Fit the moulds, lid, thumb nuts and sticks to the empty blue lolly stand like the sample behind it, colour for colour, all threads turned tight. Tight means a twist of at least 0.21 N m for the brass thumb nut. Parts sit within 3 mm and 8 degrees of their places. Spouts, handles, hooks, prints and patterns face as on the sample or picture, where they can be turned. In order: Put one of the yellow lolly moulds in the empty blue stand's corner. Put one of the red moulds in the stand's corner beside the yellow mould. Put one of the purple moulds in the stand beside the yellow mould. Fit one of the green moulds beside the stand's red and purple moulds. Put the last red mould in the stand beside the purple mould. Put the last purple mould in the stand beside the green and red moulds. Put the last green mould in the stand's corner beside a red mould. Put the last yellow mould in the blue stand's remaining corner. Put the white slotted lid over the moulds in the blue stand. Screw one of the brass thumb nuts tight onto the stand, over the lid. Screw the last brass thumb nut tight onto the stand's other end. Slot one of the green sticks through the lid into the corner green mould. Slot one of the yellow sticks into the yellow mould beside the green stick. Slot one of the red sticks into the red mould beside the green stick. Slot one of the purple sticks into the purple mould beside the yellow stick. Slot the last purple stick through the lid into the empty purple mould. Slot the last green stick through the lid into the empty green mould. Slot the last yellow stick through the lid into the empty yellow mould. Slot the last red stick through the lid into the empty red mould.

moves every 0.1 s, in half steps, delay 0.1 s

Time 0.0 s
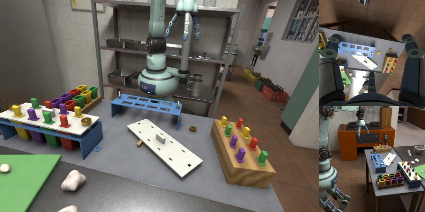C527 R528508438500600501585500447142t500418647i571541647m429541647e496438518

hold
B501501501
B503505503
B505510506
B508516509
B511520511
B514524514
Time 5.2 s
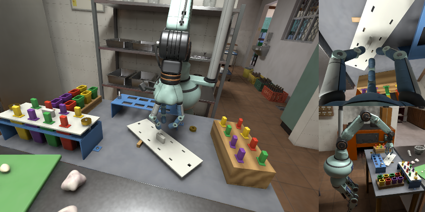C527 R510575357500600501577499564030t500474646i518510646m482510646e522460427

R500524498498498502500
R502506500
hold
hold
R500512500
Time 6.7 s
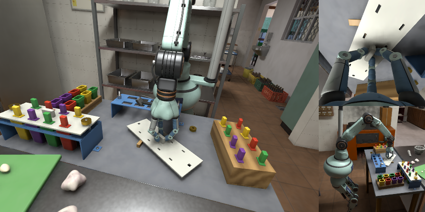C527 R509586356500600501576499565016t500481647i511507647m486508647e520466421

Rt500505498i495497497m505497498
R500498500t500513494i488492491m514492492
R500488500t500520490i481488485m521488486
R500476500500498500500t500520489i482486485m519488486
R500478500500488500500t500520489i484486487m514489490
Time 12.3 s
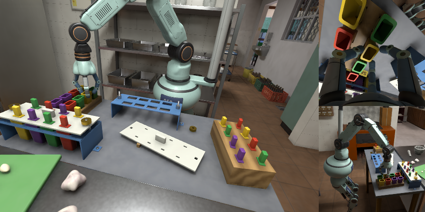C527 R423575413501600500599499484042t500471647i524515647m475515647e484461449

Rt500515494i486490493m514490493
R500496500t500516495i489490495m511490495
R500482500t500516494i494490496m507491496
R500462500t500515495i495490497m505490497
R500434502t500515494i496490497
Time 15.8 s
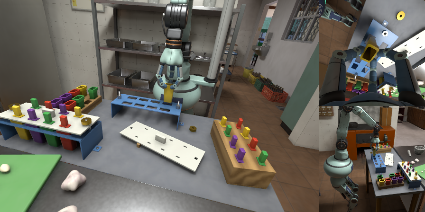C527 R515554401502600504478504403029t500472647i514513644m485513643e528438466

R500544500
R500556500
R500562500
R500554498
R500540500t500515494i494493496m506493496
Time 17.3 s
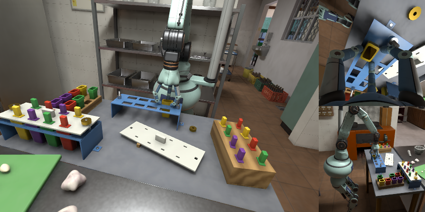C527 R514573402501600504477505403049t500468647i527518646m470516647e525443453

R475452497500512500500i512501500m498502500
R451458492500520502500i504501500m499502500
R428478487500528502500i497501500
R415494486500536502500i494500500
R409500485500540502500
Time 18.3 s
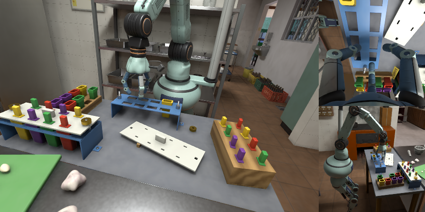C527 R480563396501600503433503426059t500463647i533519647m468518647e515445452

R409498485498538502500
R411500484498538502500
R411500484498538502500
R411500484498538502500
R409500485498538502500
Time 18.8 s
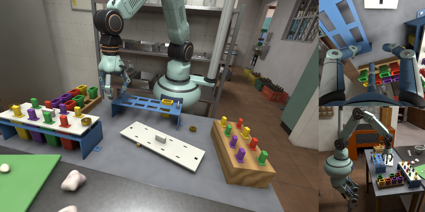C527 R456563392501600502411502455059t500463647i533519647m468519647e503452446

R411500484498538502500
R413500484498538502500
R411498484498540502500
R411500484498538502500
R413504486498536502500
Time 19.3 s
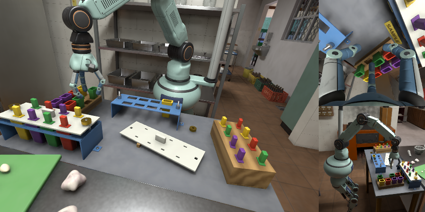C527 R432563388501600501401501489059t500463647i533519647m468519647e490462441

R422510488498534500500
R438520489498526500500
R466532493498514502500
R487532497500506502500
R498516500
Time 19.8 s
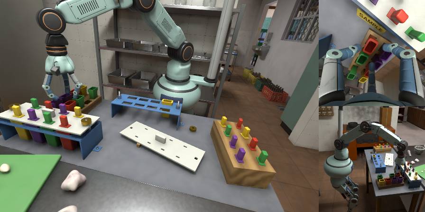C527 R414568385501600500401500516059t500463647i533519647m468519647e477476436

R500504500
hold
R500500500
R500504500
R500514500
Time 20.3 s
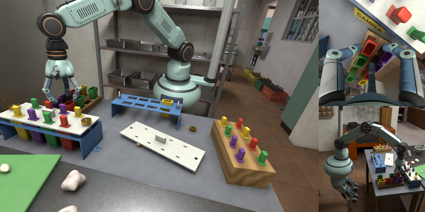C527 R414569385500600500401500516059t500463647i533519647m468519647e477476436

R500522500t500506500i495497500m505497500
R500526500
R500522500t500506500i495497500m505497500
R500512500t500506500i495497500m505497500
Rt500506500i495497500m505497500
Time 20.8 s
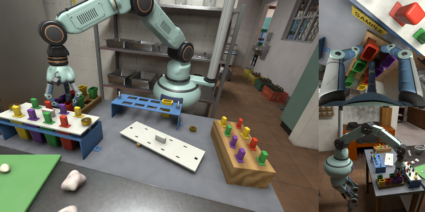C527 R414575385500600501401500516047t500469647i528516647m473516647e476478435

Rt500503500i495497500m505497500
Rt500504498i495497498m505497498
Rt500509496i489493495m511493495
Rt500515494i485490492m515490492
hold
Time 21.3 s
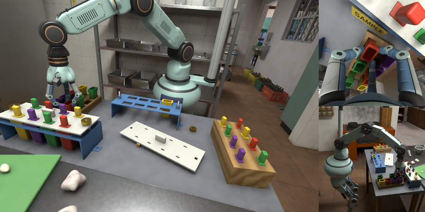C527 R414575385500600500401500516034t500472646i519513645m481514645e476478435

Rt500516494i491490495m509490495
R498494500t500515495i495490497m505490497
R498478500i496490497m504490497
R502456500500498500500i497489497m503489497
R508432500500496500500
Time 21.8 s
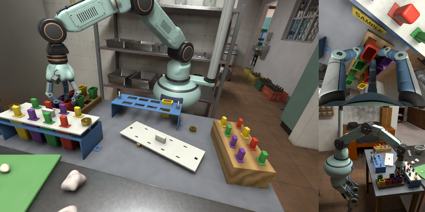C527 R414571385500600500401500516031t500471647i516513644m483512644e476478436

R521428502500490500500
R546442502500480500500i498489497m502489497
R568466502502470500500
R580480501502466500500t500517494i499489498m501489498
R582488501502464500500
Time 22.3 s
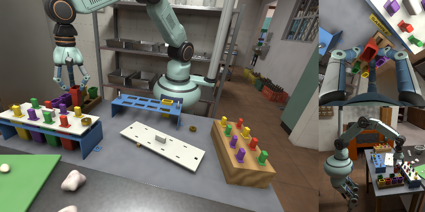C527 R425557386500600501400500498031t500471647i517512644m483512644e485466439

R584490500502464500500
R584490502502464498500t500517493i500488498m500489498
R584490502502462498500
R582490503502462498500
R584490502502462498500t500517494i490493494m510493495
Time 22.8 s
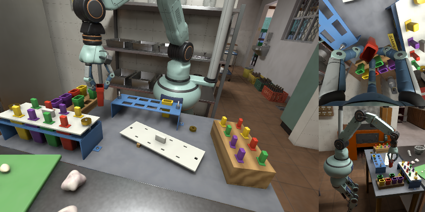C527 R450554386500600502408500461031t500470647i517511645m483511644e501453444

R584490500502464498500
R584490500502464498500
R584490502502464498500
R584490502500464498500
R584490502500462498500
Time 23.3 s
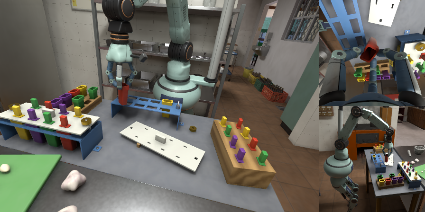C527 R470552386500600502424501435028t500472647i514513643m486513644e511448448

R584490502502462498500
R584490500502464498500
R582490501502464498500
R584490502502462498500
R584490502502462498500
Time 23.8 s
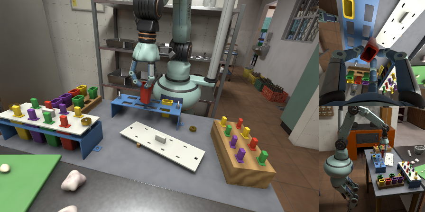C527 R493549387500600503451503413028t500472647i514513643m486513644e520443454

R578494502502466498500
R570502501500470498500
R553514501500476498500
R531528500502486498500
R512530499
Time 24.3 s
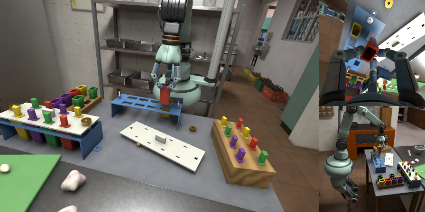C527 R511550387500600503477503403028t500472647i514513643m486513644e526441457

R502518500500500498500
hold
hold
hold
R498508500504500501500
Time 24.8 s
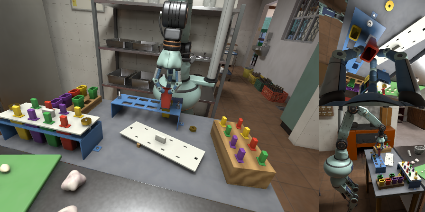C527 R512554387501600504478504403028t500472647i514513643m486513644e526442455

R498518500507500503500
R500522500507500503500
R500522500
R500514500
R500506500
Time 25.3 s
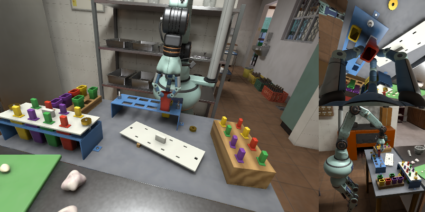C527 R512558387499600508478507403028t500472647i514513643m486513644e525444451

hold
hold
R500514500
R500530500
R500546500
R500556500
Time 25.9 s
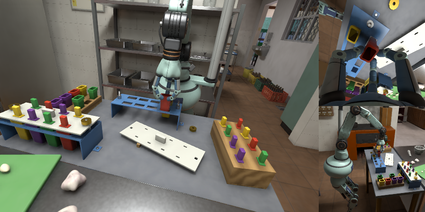C527 R512563387499600508478507403028t500472647i514513643m486513644e524445447

R500550500
R500538500t500515494i494493496m506493496
R500522500t500510496i499496499m501496498
R500510500t500501498i508501502m492501501
R500502500t500494500i515505503m485505503
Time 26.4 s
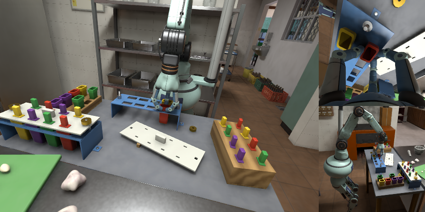C527 R512573387499600508478508403029t500472647i514513643m486513643e523448442

Rt500494500i516505503m484505503
Rt500494500i515504502m486503502
Rt500498500i513503502m495501501
R500500500i511502502
R500488500i509502502
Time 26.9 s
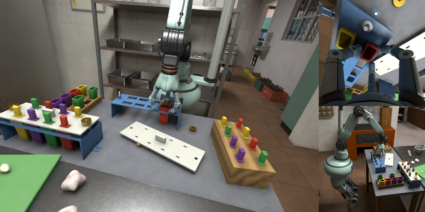C527 R511573387499600507478507403054t500465646i530517645m469518647e523448442

R498472500500502500500
R484456501500508500500i499500500
R464450504500514500500t500498500i497500500m498501500
R439468509498522502500i496500499
R419488511498532502500
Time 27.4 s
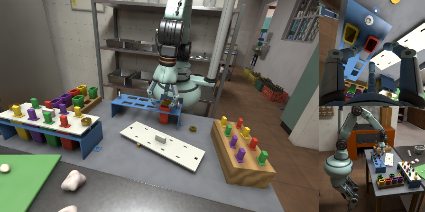C527 R508565387500600507472507404057t500465646i535518647m469518647e523446447

R410498511498536502500
R410500511498536502500i499500500
R406500512499536504500
R406500512499534504500
R408500512498536502500
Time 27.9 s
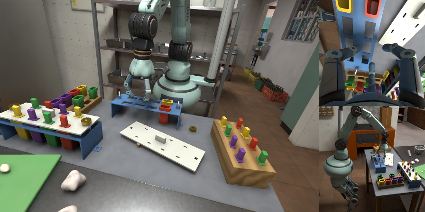C527 R484563391500600506444505418058t500463646i532519646m468519647e516447448

R408498512498536502500
R408500512498536502500
R410500511498536502500
R409500514498536502500
R408498512498534502500
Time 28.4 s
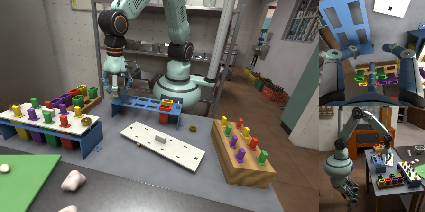C527 R460563394501600504419503441058t500463646i532518646m468519647e505451446

R408498512498534502500
R408500512498536502500
R410500511498536502500
R410500511497536503500
R409500514498536502500
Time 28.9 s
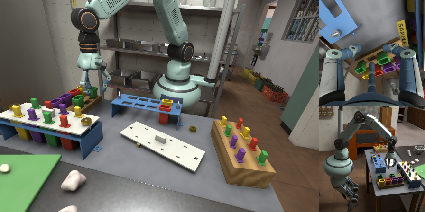C527 R435563398501600503404502471058t500463646i532518646m468519647e492457445

R409500514498534502500
R408500512498534502500
R410502511498536502500
R421510511498532500500
R438520507498524500500
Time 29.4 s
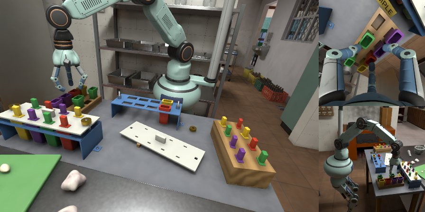C527 R410563401500600501400500504058t500463646i532518646m468519647e478469444

R462528504498514502500
R486530501498506502500
R498520500
hold
hold
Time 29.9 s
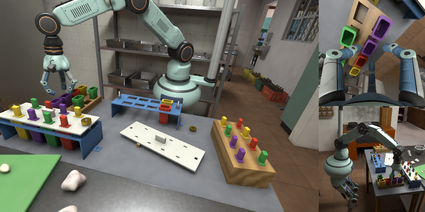C527 R401569402500600500401500517058t500463646i532518646m468519647e471476444

hold
R500510500
R500522500t500505500i496498500m505497500
R500526500
R498522498500498500500t500505500i496498500
R498514498t500505500i496498500m505497500
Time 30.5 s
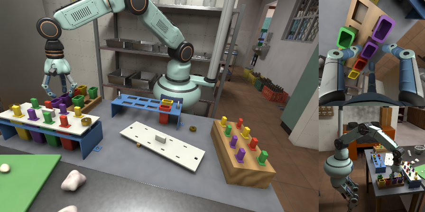C527 R401573402500600500401500516050t500468646i529517646m472516647e470478443

Rt500505500i496498500m505497500
Rt500505500i496498500m505497500
Rt500499500i496497500m501500500
Rt500503499i497497499m504497498
Rt500509497i491494496m510493496
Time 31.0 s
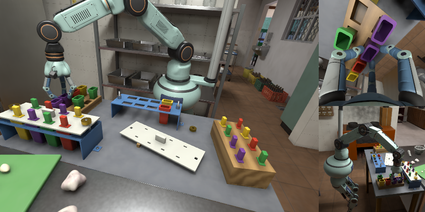C527 R401575402500600500401500516042t500470647i525515647m476515647e470478443

Rt500515495i486491494m515490493
Ri486491494
R500496500t500516494i490491495m510490495
R500482500i495491497m506490496
R500462500t500515494
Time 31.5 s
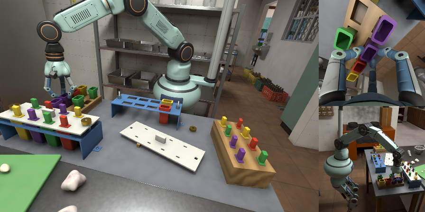C527 R401574402500600500401500516030t500472647i516513644m484513644e470478443

R500434500i497490497m505489496
R500412502
R504402501t500516494i497489497m504488496
R513404501502496500500
R535428501502484500500t500515494i491492495m509492495
